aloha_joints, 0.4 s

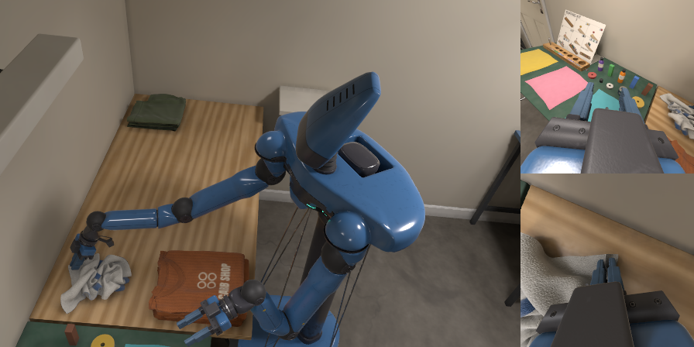R joints 17 55 38 11 -65 -23, 802 -390 20, 50 4 -86, 7 -100 0, 9. L joints -6 15 143 -6 -84 2, 576 189 288, 96 0 -28, 1 -100 0, 49. Torso joints 546. Base. Camera 802 797 1479, -42 -62 -66, -87 48 10
[-0.098, 0.263, 2.492, -0.099, -1.466, 0.041, 0.52, 0.292, 0.959, 0.667, 0.200, -1.134, -0.402, 0.09, 0.546, 0.000, 0.000, 0.000]

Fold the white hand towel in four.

[-0.099, 0.265, 2.489, -0.101, -1.465, 0.042, 0.52, 0.294, 0.958, 0.655, 0.202, -1.123, -0.407, 0.07, 0.546, 0.000, 0.000, 0.000]
